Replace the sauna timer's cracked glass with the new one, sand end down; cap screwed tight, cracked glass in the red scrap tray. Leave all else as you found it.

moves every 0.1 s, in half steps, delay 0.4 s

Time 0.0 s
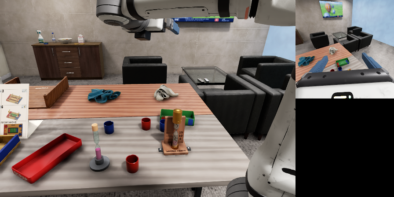C525 R509514405544529585590494456110e567501314

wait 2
R501504503501502503500
R502508505500504509500
R504514506500506513500
R506520510502510519500
R507528512502514523500
R508532515503518530500
R513536515503520535500
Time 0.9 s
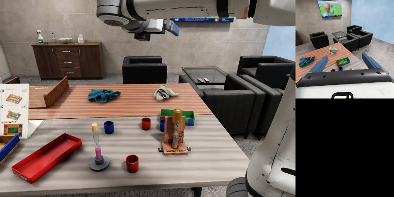C525 R509515406544531584589497454110e567501314

R514542516505524540500
R514546518506530543500
R514550520507534546500
R517554520509538549500
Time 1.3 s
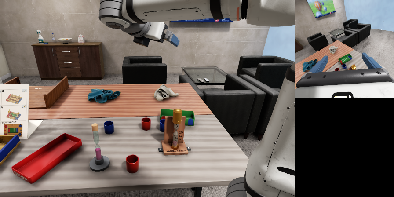C525 R511521409547538580582515445110e565501315

R520558519509544554500
R520560519511550554500
R520560519513556555500
R523562518513560555500
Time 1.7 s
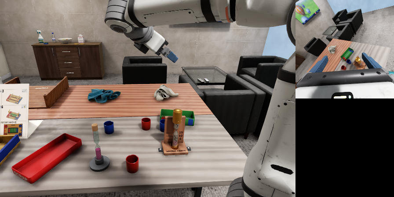C525 R514531413549550571558541430110e562501317

R523562518515564556500
R521562517516570554500
R522560515517574553500
R520560514517578553500
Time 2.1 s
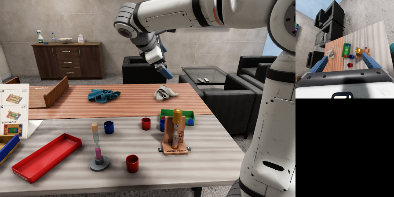C525 R518544417551565556508562422110e558501320

R521558512516580550500
R520554514516582545500
R520552514515586543500
R518548513514586540500
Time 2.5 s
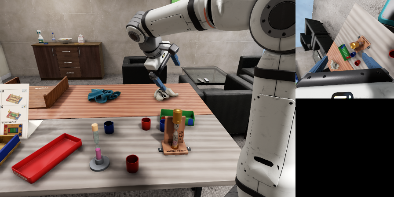C525 R523558420547579539445560442110e554501324

R518544513511586537500
R515542514510584534500
R514538516509582531500
R515534514507580528500
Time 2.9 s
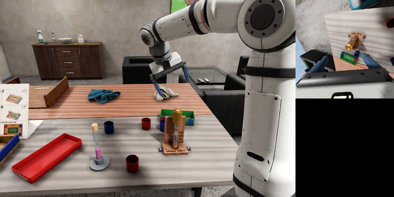C525 R527569423537590522408538496110e553502330

R515530514506578525500
R514528516505572522500
R513524515504566520500
R514520513501560516500
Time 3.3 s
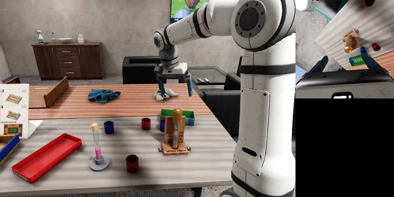C525 R531578426523597510417515555110e552502336

R512518512499554515500
R510514512500548513500
R508510511501540512500
R507510508500532509500
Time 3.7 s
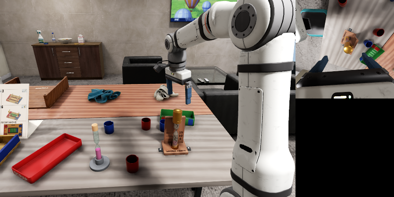C525 R533584429511599503455502589110e553503340

R505508507499524506500
R503504504501516503500
R502500501500508500500
R500500500500502500500
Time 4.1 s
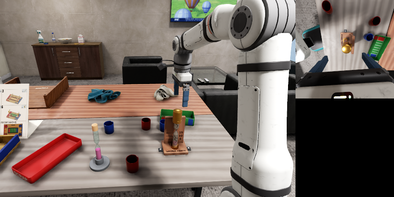C525 R536587432502600500487500599110e554504343

hold
R500500500
hold
R500504500500500500460
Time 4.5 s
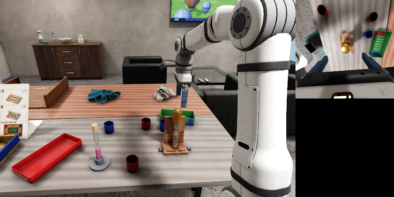C525 R536588433500600500497500600110e555504344

R497516501500500500460
R494534504500500500460
R490550506500500500460
R490558506500500500460
R494558504
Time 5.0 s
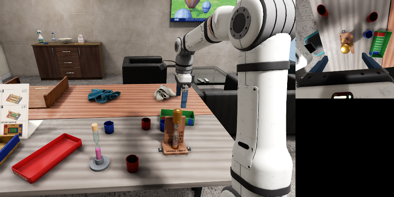C525 R536588433500600500497500600110e555504344

R497550501
R498540499
R498528499
R500512500
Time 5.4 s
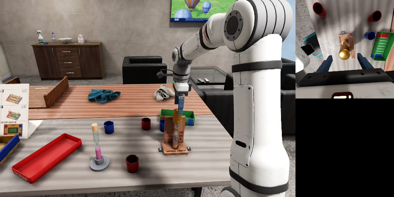C525 R534599434500600500497500600076e553506348

hold
R500500500500500500460
R500500500500500500460
R500500500500500500460
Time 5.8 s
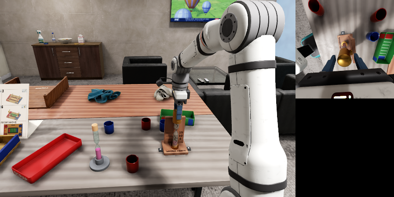C525 R534607434500600500497500600058e552507352

R500498500500500500460
R500498500500500500460
R501498503500500500490
R501498503500500500490
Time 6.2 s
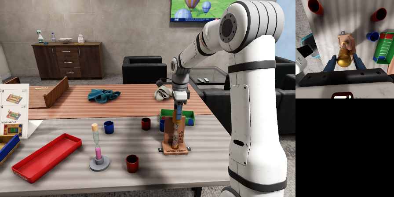C525 R534607434500600500497500600048e552507352

R501498503502500501490
hold
hold
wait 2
R501498503500484500500
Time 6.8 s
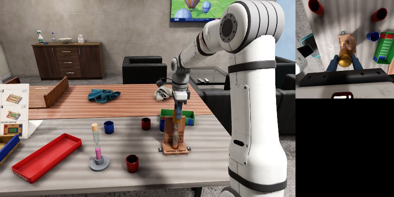C525 R534607434500600500497500600041e553507352

R501498503500466500500
R501498503500436500500
R501498503500410500500
R501498503500396500500
R501498503500390500500
R501498503500386500500
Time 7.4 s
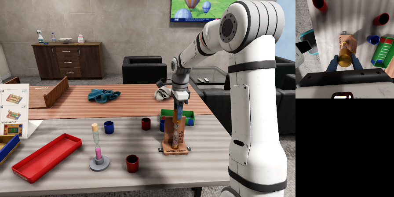C525 R534607434500600500481500598041e552507352

R501496503500386500500
R501496503501388498500
R499496502501388498500
R499496502501386498500
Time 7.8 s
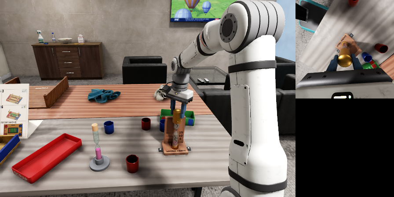C525 R534607433500600500419500558041e553507352

R499496502501386498500
R499496502501386498500
R499496502501386498500
R499496502503386499500
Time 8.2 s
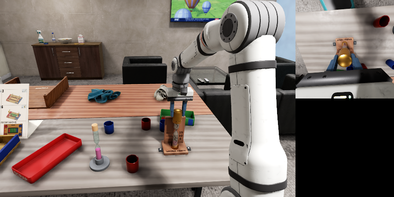C525 R534607433500600500402500480041e553507352

R499494502503388499500
R499494502503388499500
R499494502503388499500
R499494502503388499500
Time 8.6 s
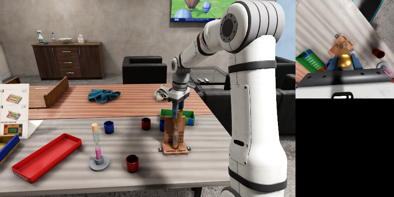C525 R534607433500600499448499414041e553507352

R499494502503388499500
R500494500503388499500
R500494500502388501500
R500492500502392501500
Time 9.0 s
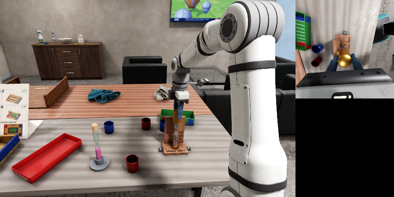C525 R534607434500600499528499404041e553507352

R500492500502402501500
R500492500502426501500
R500492500502450501500
R500492500502476501500
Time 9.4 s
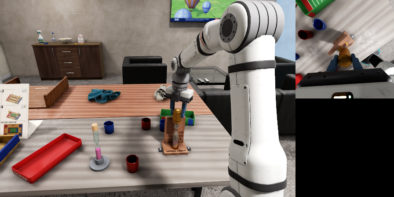C525 R534607434500600499589499455041e553507352

R500492500502492501500
hold
hold
R500492500502500501512
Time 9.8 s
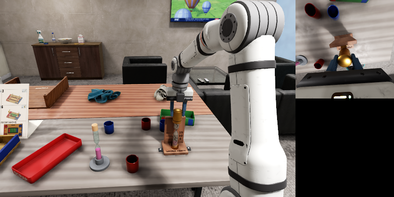C525 R534607434500600499600500502041e553507352

hold
hold
hold
R500502500500504500500
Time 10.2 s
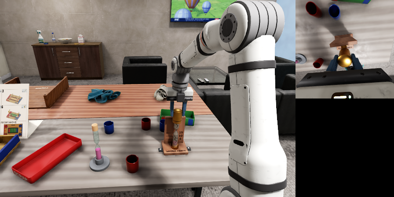C525 R534607434500600499600500503041e553507352

R501502498500516500500
R501502498500532500500
R500500500500560500500
R500500500500586500500
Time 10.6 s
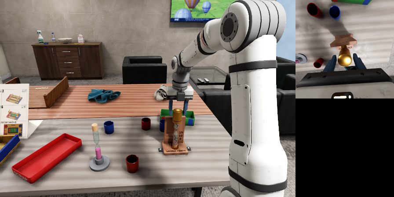C525 R534606434500600500600500503053e553506351

R498500499499602502500
R500500500499608502500
R500500500500610500500
R500500500500610500500
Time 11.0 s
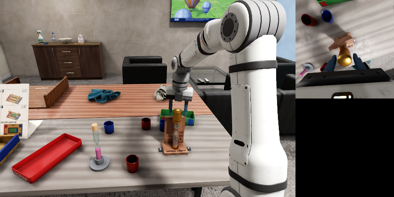C525 R534606434500600500595500470053e553507351

R500500500500610500500
R500500500500612500500
R500500500500612500500
R500500500499612502500
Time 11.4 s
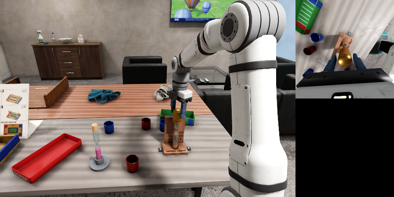C525 R534606434500600500546500411053e553507352

R501500498499610502500
R500500500500610500500
R500500500500612500500
R500500500500612500500
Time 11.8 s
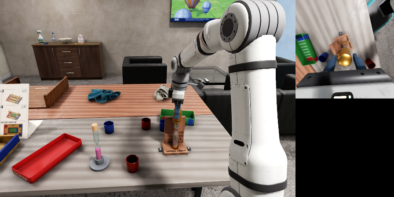C525 R534606434500600500466500406053e553507352

R500500500500610500500
R500500500500610500500
R500500500501612503500
R501500498501612503500
